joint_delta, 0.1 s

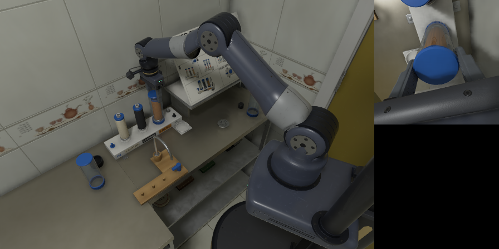R joints 11 62 46 0 72 99, 667 -117 963, -1 0 -100, 94 -34 -1, 57. Torso joints 571. Base. Camera 141 544 1614, 35 -62 -71, -89 -46 -3

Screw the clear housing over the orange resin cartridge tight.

R500500501500500496511 B500500500
